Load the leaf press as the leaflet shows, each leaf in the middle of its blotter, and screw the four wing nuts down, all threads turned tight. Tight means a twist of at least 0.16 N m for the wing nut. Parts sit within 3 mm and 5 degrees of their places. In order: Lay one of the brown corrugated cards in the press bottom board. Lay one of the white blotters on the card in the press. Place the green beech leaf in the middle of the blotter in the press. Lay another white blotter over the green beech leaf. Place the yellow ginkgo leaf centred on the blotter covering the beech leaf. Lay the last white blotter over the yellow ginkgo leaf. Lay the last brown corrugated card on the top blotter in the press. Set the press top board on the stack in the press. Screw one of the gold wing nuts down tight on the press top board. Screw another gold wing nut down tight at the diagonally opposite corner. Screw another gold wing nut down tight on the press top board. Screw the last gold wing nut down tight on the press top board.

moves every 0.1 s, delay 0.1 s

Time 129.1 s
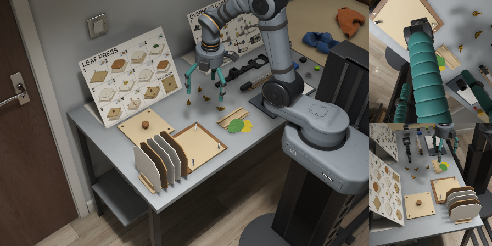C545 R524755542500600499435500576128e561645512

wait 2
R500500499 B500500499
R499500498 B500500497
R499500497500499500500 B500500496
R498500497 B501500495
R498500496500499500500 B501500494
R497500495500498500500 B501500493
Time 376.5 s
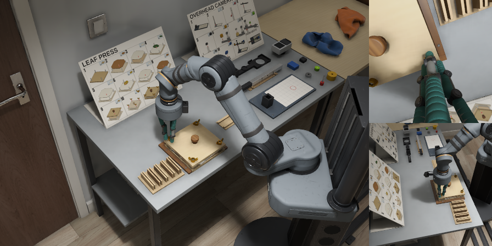C545 R488801525500600500452500412017e527695494

R501503500500500500527
hold
hold
hold
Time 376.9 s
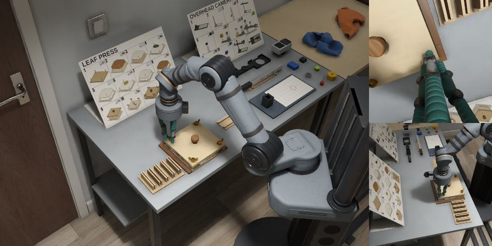C545 R488802525500600500452500412029e527695494

hold
R500500500
hold
hold
hold
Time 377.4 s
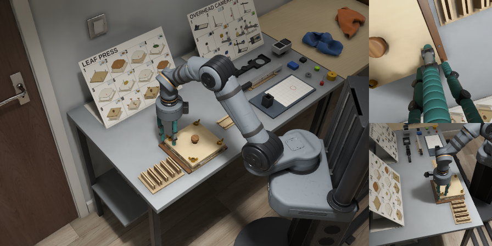C545 R488802525500600500452500412044e527695494

R500500500500478500500
R500500500500455500500
R500500501500446499500
R500500500500445499500
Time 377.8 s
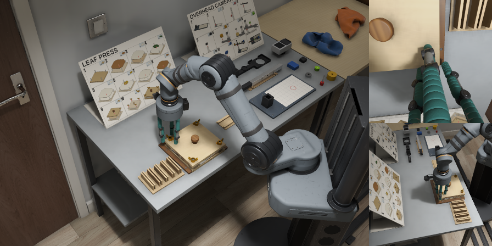C545 R488802525500600500492500400044e527695494

R499500500500445500500
R500500500500445500500
R500499500500445499500
R500500500500445499500
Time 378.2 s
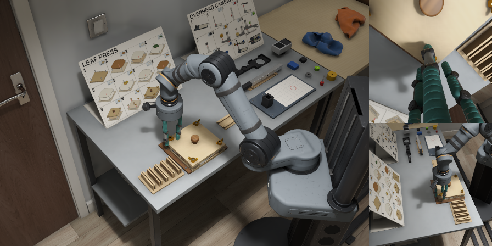C545 R488802525500600501567501426044e527693496

R500500500499446499500
R500500500499446500500
R500499501500445500500
R500500500500445500500
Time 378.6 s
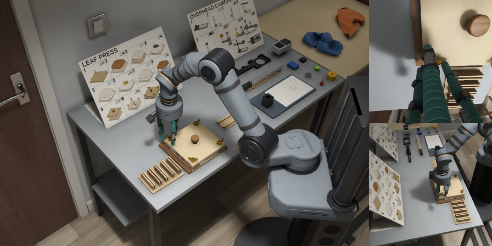C545 R488802525500600500600500498044e526692497

R500500500500446499500
R500500500500446499500
R499499501500445500500
R500500500499445500500e501500502
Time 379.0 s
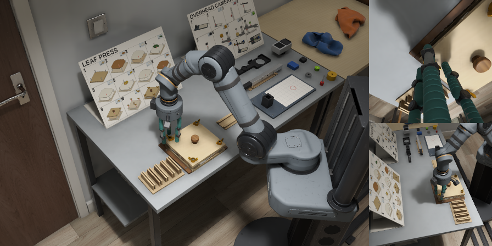C545 R488802525500600501563500578044e527690500

R500500500500445499500
R500500500500446499500
R500500500500445499500
R500500501500445500500
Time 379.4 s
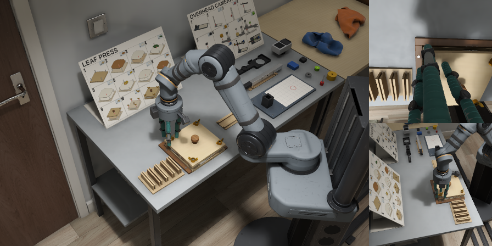C545 R488802525500600500486500599044e527690501

R500499500500446500500
R500499500500446499500
R500500500500445499500
R500500500500445499500
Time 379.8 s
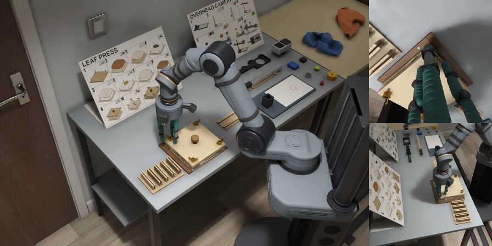C545 R488801525500600501425500566044e527689502

R499500500500446500500
R500500500499449500465
R500500500499462500500
R500499500500478500500
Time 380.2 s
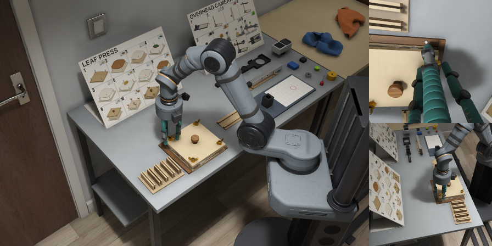C545 R488801525500600500400500496043e528688505

R500499500500491500500
R500500500
hold
hold
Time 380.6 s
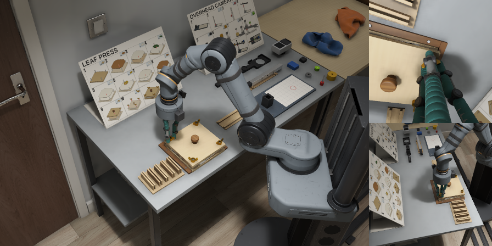C545 R488801525500600500402500483019e528688506

hold
hold
R500500500500522500500
R500500500500545500500
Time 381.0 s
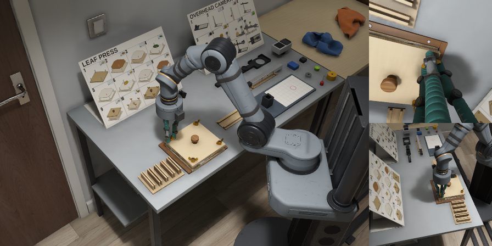C545 R488801525500600500401500486017e528688506

R500500500501554500500
R500500500500554500500
R500500500500555500500
R500500500500555500500
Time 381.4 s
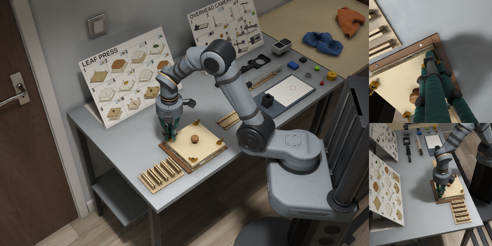C545 R488801525500600500427500569017e527688503

R499500500500554500500
R499500500500554500500
R500500499500555500500
R500500500500555501500
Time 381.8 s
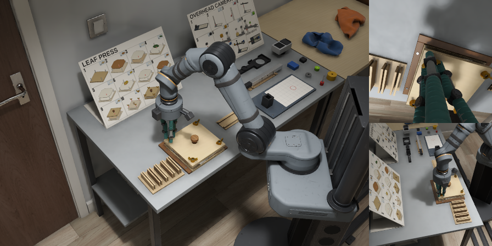C545 R488801525500600500489500599017e527689502

R500500500500555501500
R499500500500554500500
R499500500500554500500
R499500500500554501500
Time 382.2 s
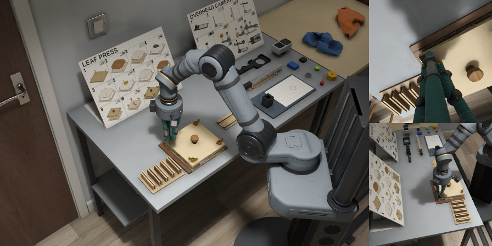C545 R488801525500600500565500576017e526690500

R500500500500555501500
R500500500500555501500
R500500500500555501500
R500500500500554501500
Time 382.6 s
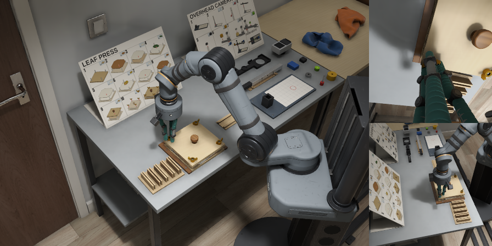C545 R488801525500600500600500495017e526691498

R500500500501554501500
R500500500501555501500
R500500500500555501500
R500500500500554501500
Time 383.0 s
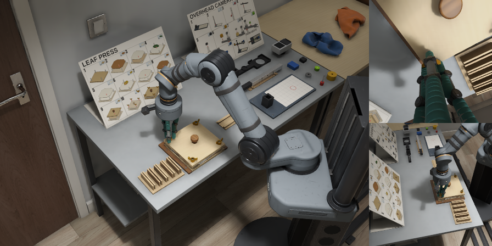C545 R488802525500600500573500431017e526692497

R500500501501554501500
R501500500501555501500
R501500500501555501500e502506493
R501500500500552500527
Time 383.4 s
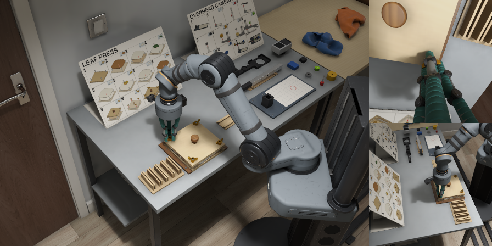C545 R488802525500600500490500400017e527695495

R500500500501538500500
R500500500501521500500
R500500500500509500500
hold
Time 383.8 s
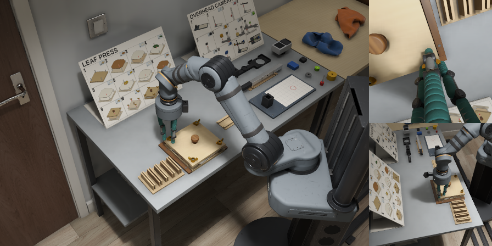C545 R488802525500600500454500411037e527696494

hold
R500500500
hold
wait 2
R500500500500477500500
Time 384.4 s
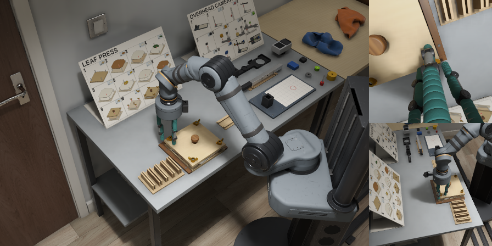C545 R488802525500600500454500411044e527696494

R500500500500455500500
R500500500500446500500
R500500500500445500500
R500500500500445500500
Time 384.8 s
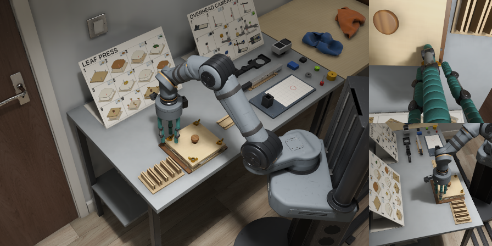C545 R488802525500600500505500400044e527695495

R500500500500446500500
R500500500500446500500
R500500500500445499500
R500500500500445499500
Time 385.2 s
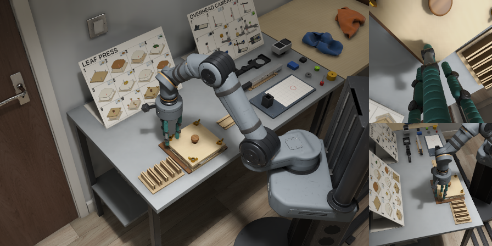C545 R488802525500600500576500435044e527693496

R500500500500446500500
R500500500500446500500
R500500500499445500500
R500500500499445499500
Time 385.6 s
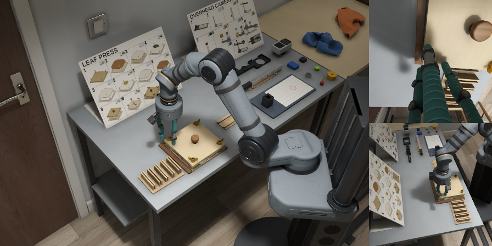C545 R488802525500600501598500520044e526691498

R500500500500445499500
R500500499500445500500
R500500500500445500500
R500500501500446500500
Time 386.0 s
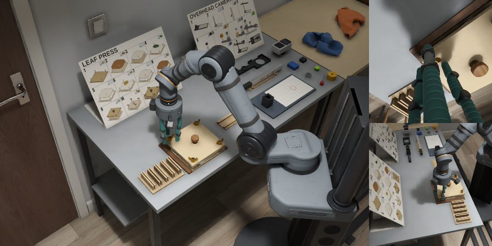C545 R488802525500600500561500580044e526690499

R500500500500446499500
R500500499500445499500
R500500500500445499500
R500500500499445500500
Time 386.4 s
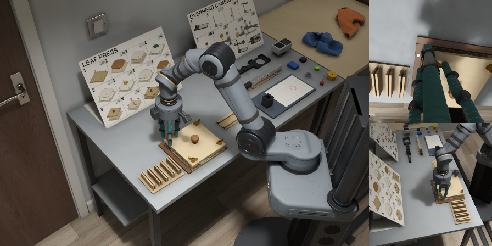C545 R488801525500600501484499599044e527689501

R500500500499446500500
R500499500500446500500
R500499500500445500500e501499501
R500500500500445499500
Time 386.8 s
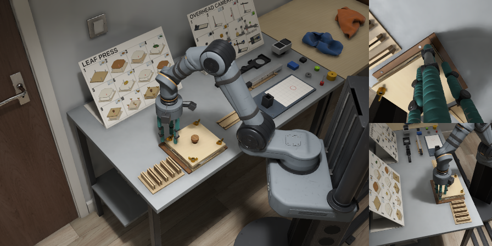C545 R488801525500600500412499547044e528688504

R500501499500448499465
R500500500500462500500
R501500500500479500500
R501500500500491500500
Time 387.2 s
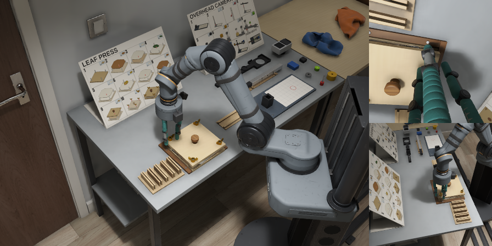C545 R488801525500600500401500488040e528688505

hold
R499500500
hold
hold
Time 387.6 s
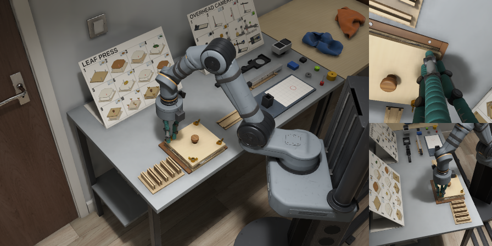C545 R488801525500600500402500480019e528688505

hold
R500500500500523500500
R500500500500545500500
R500500500500554500500
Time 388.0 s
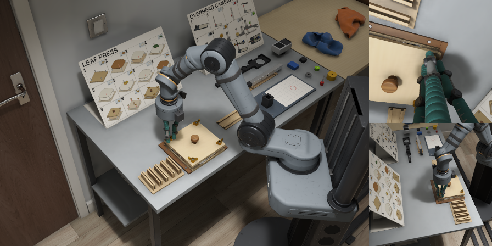C545 R488801525500600500400500492017e528688505

R500500499500555501500
R500500499500555501500
R500500500500555501500
R500500500500555501500
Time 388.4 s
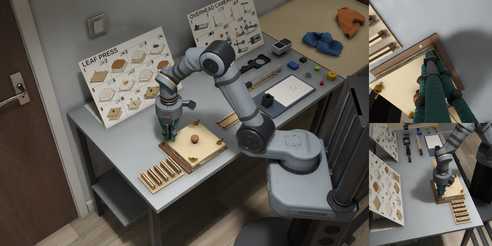C545 R488801525500600500426500567017e527689503

R500500500500555501500
R500500500500555501500
R500499500500555501500
R500499500501555501500
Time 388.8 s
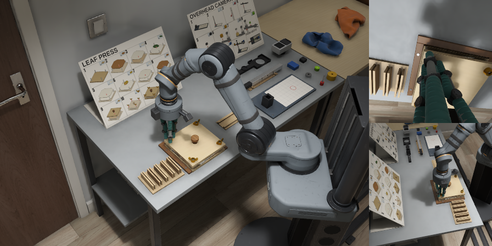C545 R488802525500600500498500600017e526690501

R500499500501555501500
R499499500501555501500
R499500500501555501500
R499499501501554501500
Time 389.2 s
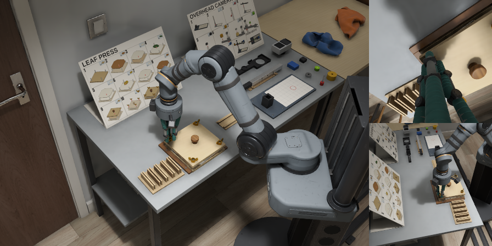C545 R488802525501600500578500562017e526691499

R499499501501554501500
R499499501501555501500
R500499500501555501500
R500499500501555501500
